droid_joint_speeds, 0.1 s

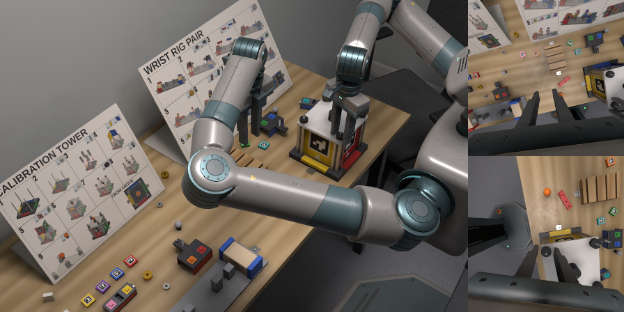R joints 103 25 -85 132 105 -89 -144, 394 -58 161, 0 0 -100, 95 -30 0, 40. L joints 110 39 -86 108 110 -100 -115, 539 181 258, 0 0 -100, -11 -99 0, 34. Torso joints 606. Base. Camera -118 1027 1275, 45 -54 -71, -78 -62 -3

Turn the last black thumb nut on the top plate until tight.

[0.00, 0.02, 0.01, -0.01, 0.01, -0.01, -0.04, 0.90, 0.00, 0.00, 0.00, 0.00, 0.00, 0.00, 0.00, 0.73, 0.000, 0.000, 0.000, 0.00]
